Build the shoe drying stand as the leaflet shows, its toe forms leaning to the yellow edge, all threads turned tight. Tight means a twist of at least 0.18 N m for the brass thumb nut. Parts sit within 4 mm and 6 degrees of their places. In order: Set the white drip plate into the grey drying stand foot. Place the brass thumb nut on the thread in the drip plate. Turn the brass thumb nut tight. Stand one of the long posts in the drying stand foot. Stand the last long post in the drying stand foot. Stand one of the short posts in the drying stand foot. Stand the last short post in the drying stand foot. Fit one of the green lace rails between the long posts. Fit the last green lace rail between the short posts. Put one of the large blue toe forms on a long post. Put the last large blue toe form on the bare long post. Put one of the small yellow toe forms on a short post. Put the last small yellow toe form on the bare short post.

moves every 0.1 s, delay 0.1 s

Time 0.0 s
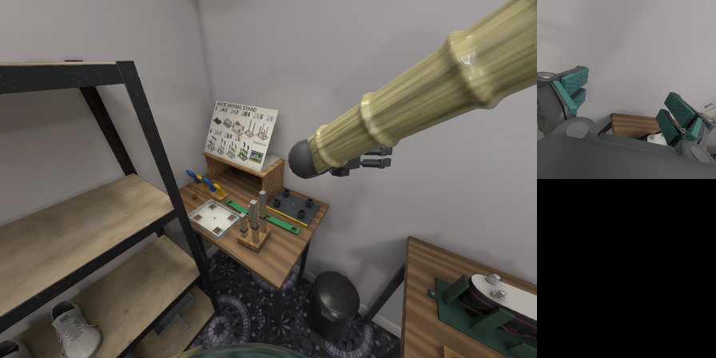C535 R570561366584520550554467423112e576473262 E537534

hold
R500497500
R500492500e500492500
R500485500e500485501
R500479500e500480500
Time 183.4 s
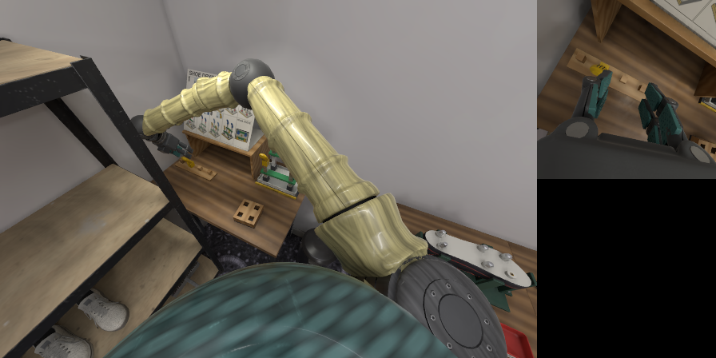C549 R392646419520588543595492471056e490547368 E475548

R475513511501507503500
R478515512501507503500
R482518513502506503500
R489519513502505503500
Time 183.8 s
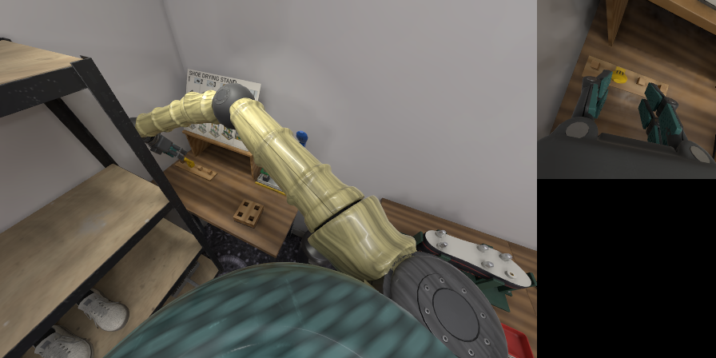C549 R381652424521589541591497459056e478559363 E475548

R496517511501503502500
R500510507501501501500
hold
hold
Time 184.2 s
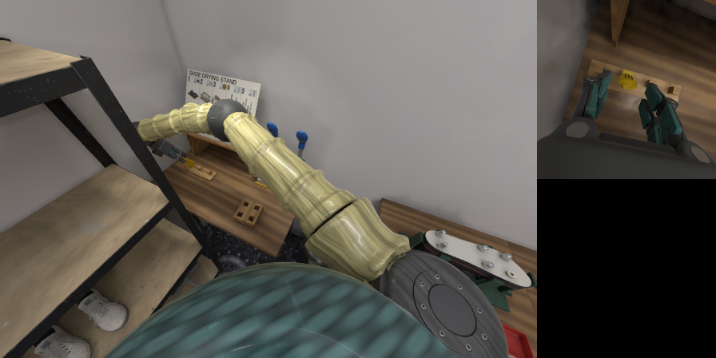C549 R379658427521589541590499455056e472568361 E475548

hold
R500500500
hold
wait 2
R503508504500501501500
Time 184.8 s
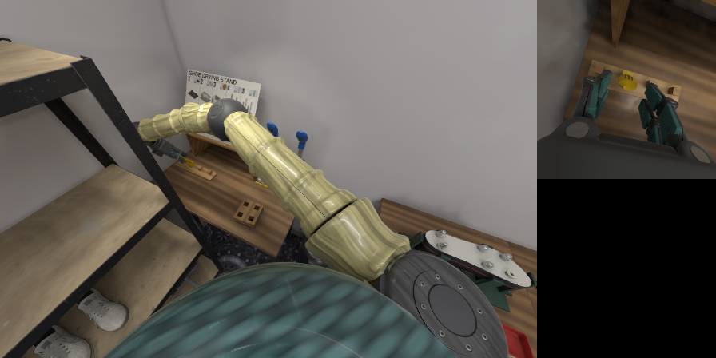C549 R379658427521589541590500456056e473568361 E475548

R506517508
R507523511500501501500
R506523511
R504520509
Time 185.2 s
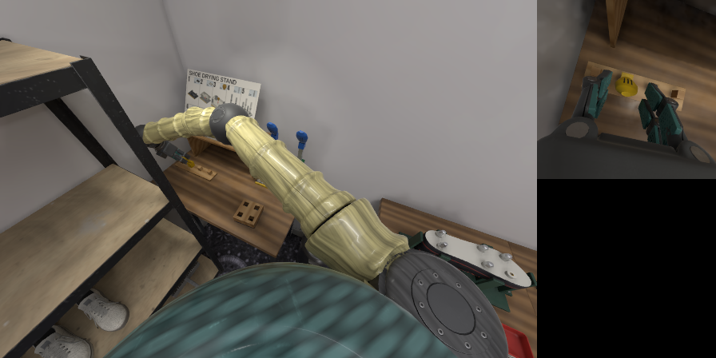C549 R381665430520589541589501454056e473572361 E475548

R503515506
R502508503
hold
hold
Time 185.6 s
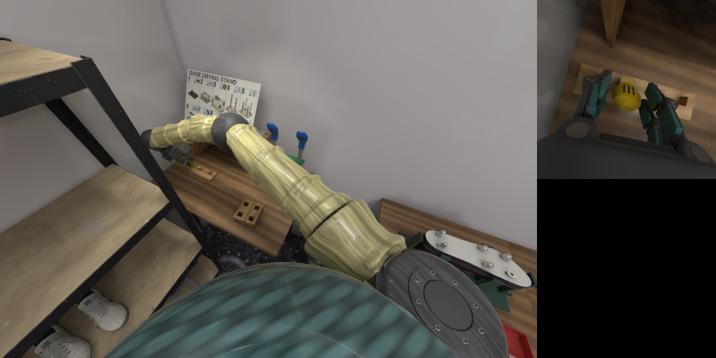C549 R383671433520589541589501454056e473578361 E475548

R500499500500500500470
hold
hold
hold
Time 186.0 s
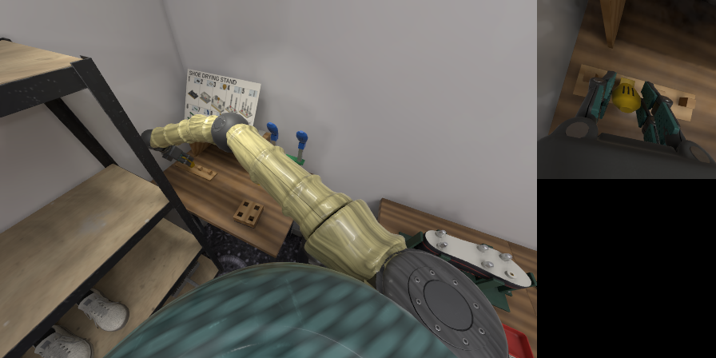C549 R383671434520589541589501454036e473578361 E475548

hold
hold
R500490499
R500479499
R502471499
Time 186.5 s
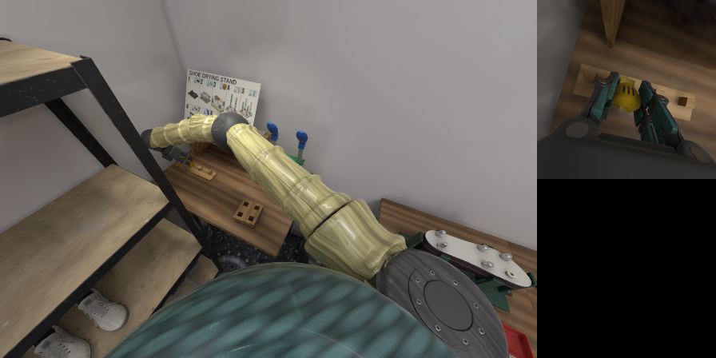C549 R383670433520589541589501454035e473577361 E475548

R506469497
R513472495
R519476492
R522481490
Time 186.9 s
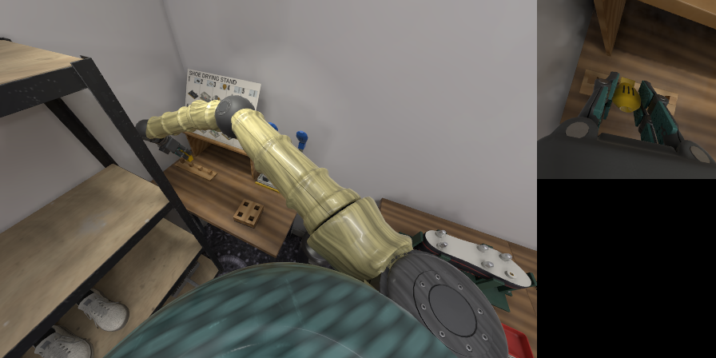C549 R386657432520589542589501455035e479565365 E475548

R524483489
R527485488
R529487488
R531488487
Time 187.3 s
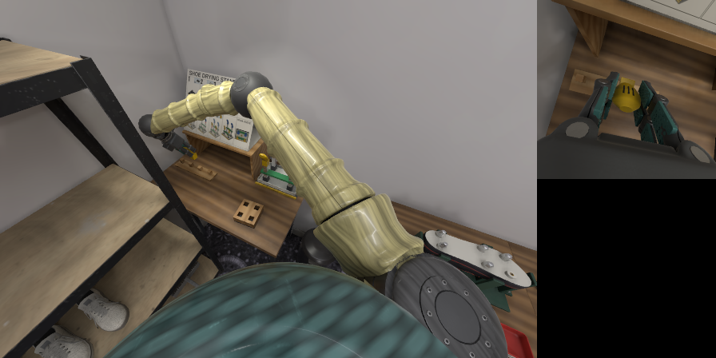C549 R396650427520589542589502455035e491553370 E475548

R532488486
R533488484
R535488483
R536488483
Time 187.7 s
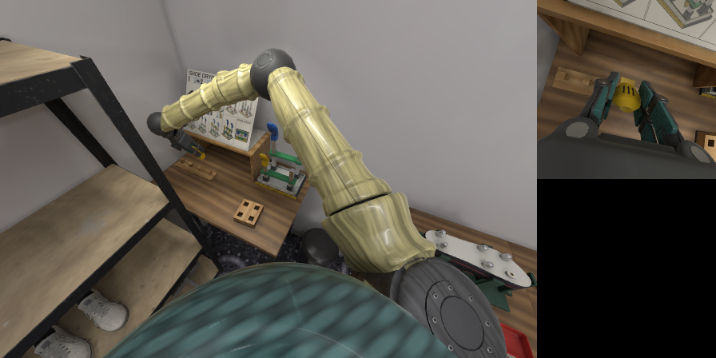C549 R410644421519589542589502455035e505542373 E475548

R537489482499500499500
R539489480
R540488479
R541488478
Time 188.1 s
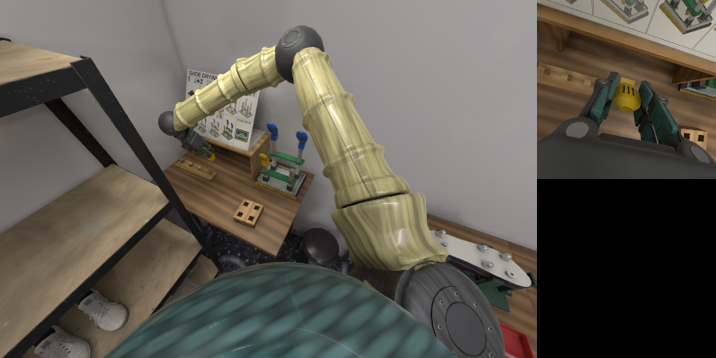C549 R426639413519589542589501455035e521532375 E475548

R542489477
R543490475499500499500
R543490474
R544490472
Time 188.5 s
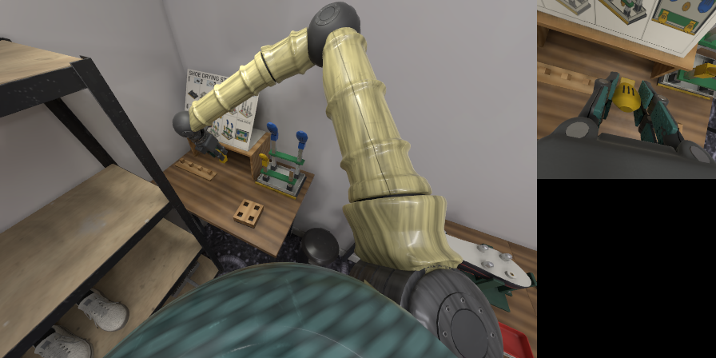C549 R445634403519589542590501456035e538523374 E475548

R545490472
R546490473500500499500
R547490475
R549490479499500499500
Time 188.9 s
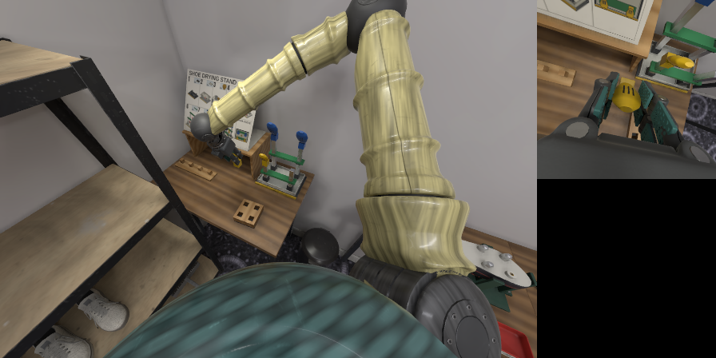C549 R464629392519588542590501456035e556516371 E475548

R551490483
R553491488
R553491493e559504485
R554492499e562509483
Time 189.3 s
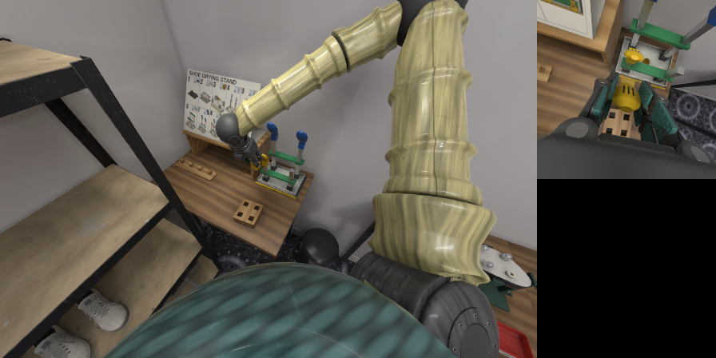C549 R487625384519589542590501457035e579512365 E475548

R554494505500500499500e561509479
R553497509
R551501510500500499500
R543509509
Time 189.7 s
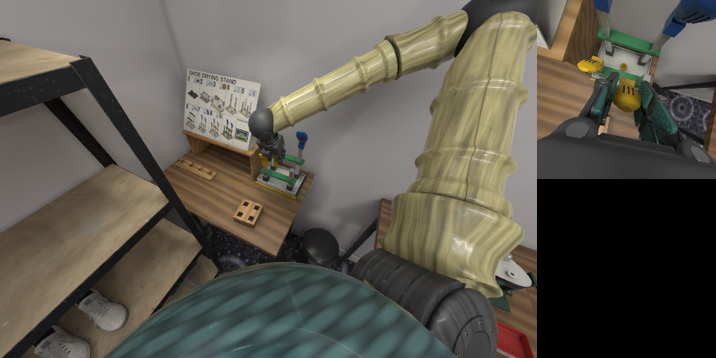C549 R510622386519589542590501457035e606517357 E475548

R532517507
R518519504
R506516501
R500509500
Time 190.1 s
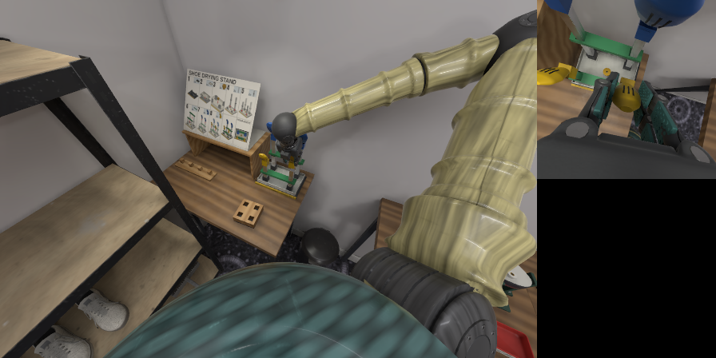C549 R524628389519589542590501457035e620524351 E475548

hold
R500500499
hold
hold
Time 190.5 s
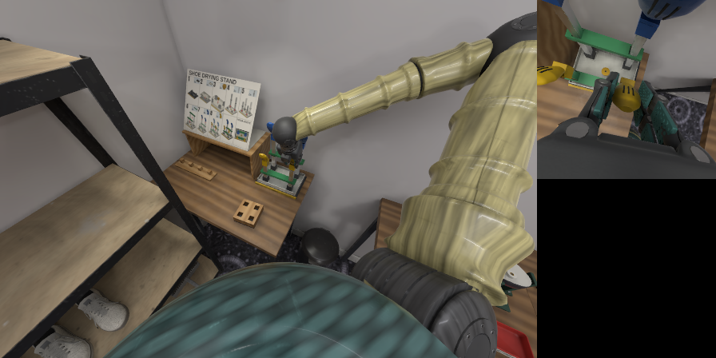C549 R525630389520589542590500457035e620525353 E475548

hold
R500500500
R500503499500501501500
R500505499
R500505499
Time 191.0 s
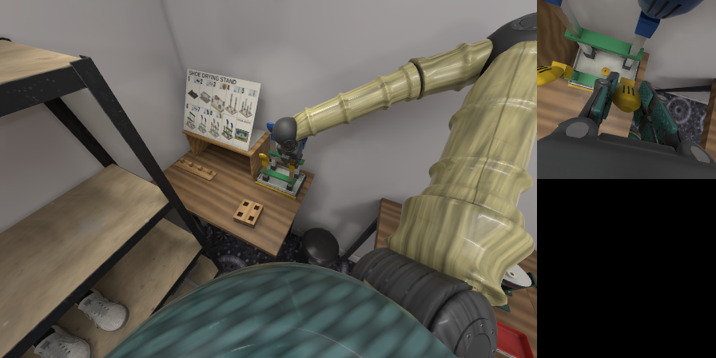C549 R525631389519589542590501456035e620526353 E475548

R500505499
R499505499
R499505500
R500506500
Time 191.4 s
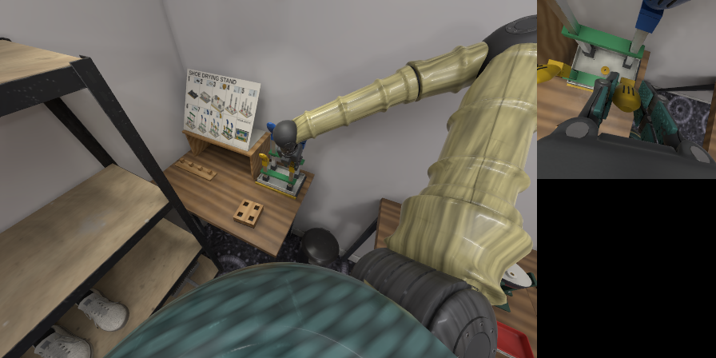C549 R525633389519589542590501456035e620527353 E475548

R500505500
R499505499
R499505499
R499505499
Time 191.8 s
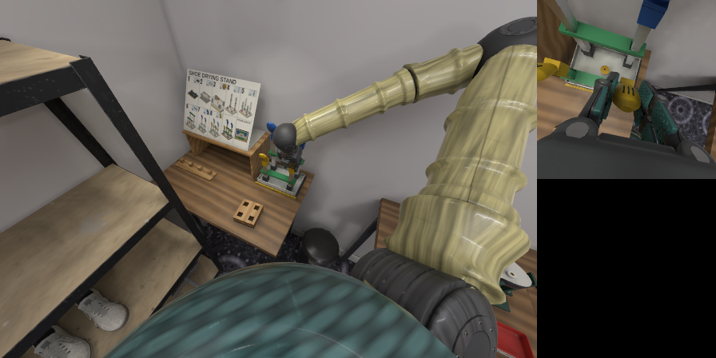C549 R525636389519589542590501456035e619527354 E475548

R500505500
R500505500
R500505500
hold
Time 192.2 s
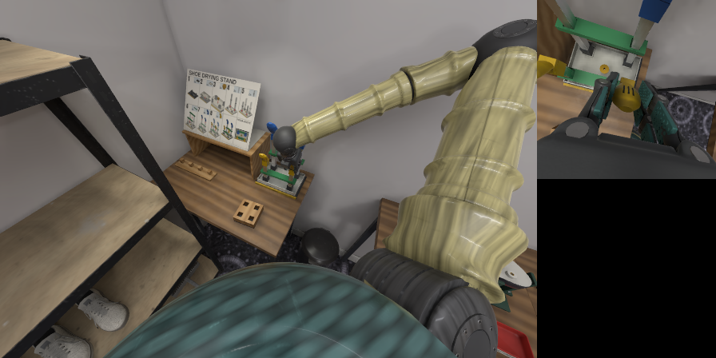C549 R525638389519589542590501456035e618528355 E475548

R499501499
R499500500
hold
hold
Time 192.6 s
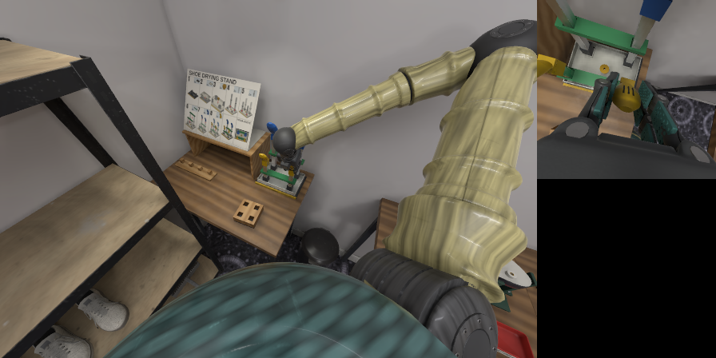C549 R525639389519589542590501456035e618528356 E475548

hold
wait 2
R500500499500500500519
hold
hold
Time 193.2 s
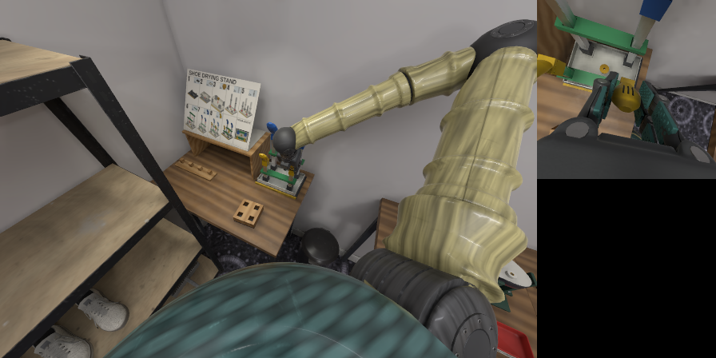C549 R525639389519589542590501456045e618528356 E475548

hold
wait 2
R497489495
R494479490500500501516
R492473485
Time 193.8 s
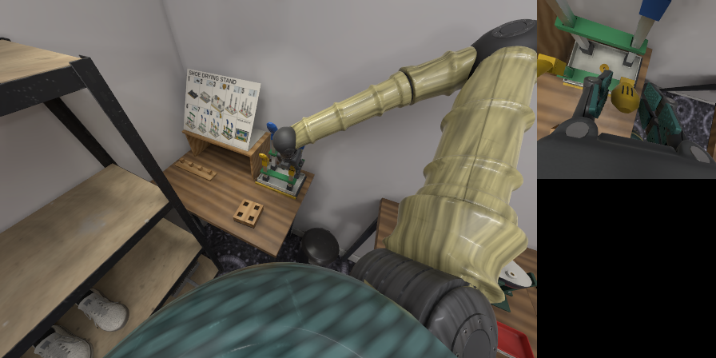C549 R524637388519589542590501456054e618528355 E475548

R490471480
R486468474
R482467468
R482468465
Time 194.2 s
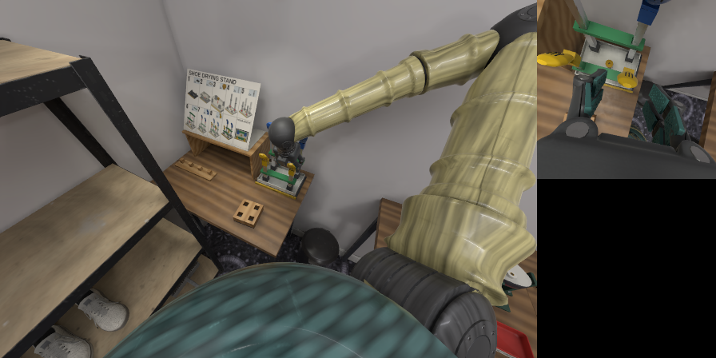C549 R520624380518589542590502456070e618521352 E475548

R483470467
R487476475
R491484483
R495492492
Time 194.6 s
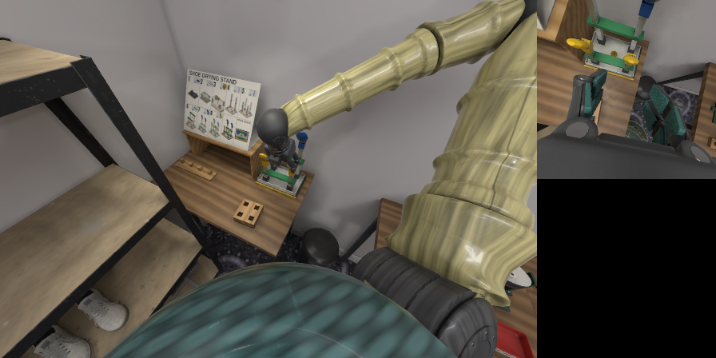C549 R514612366519589542590502456070e612510349 E475548

hold
hold
hold
hold
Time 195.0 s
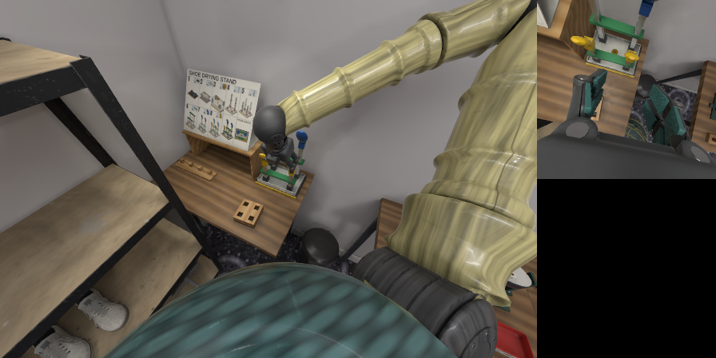C549 R513610364519589542590502456070e611508348 E475548

hold
hold
hold
hold
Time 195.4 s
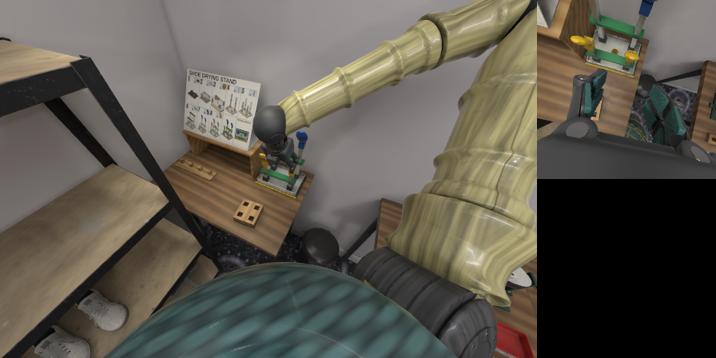C549 R513610364519589542590502456070e611508348 E475548

hold
hold
hold
hold
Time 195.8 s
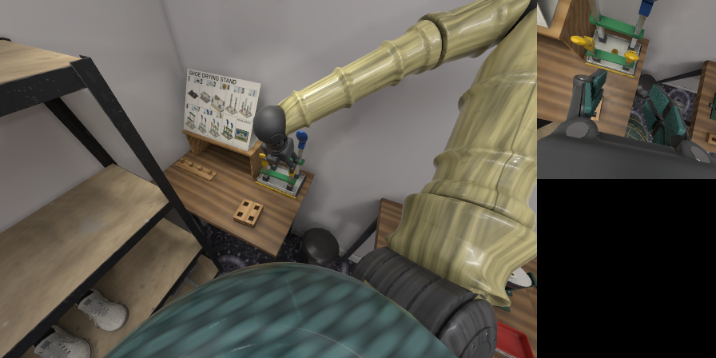C549 R513610364519589542590502456070e611509348 E475548

done
